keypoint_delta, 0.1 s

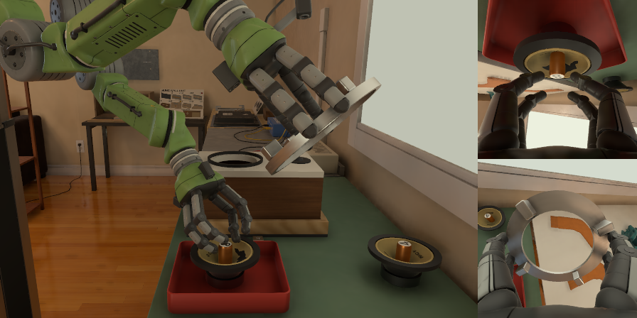R 94 70 412, 64 70 -33, -17 -29 -94, 126, tips 19 -81 143, 18 82 142, -18 82 141, -18 -81 143. L -14 301 596, 52 68 -51, 70 0 71, 39, tips 19 27 146, 18 -28 146, -18 -26 146, -18 26 146. Base. Camera 395, 0 25 97, 100 -2 0

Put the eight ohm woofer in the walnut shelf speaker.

R500499500t499515506i500478508m500481507r500523508 L494461507499500499507500504t500501500i500500500m500500500r500500500 B500500500
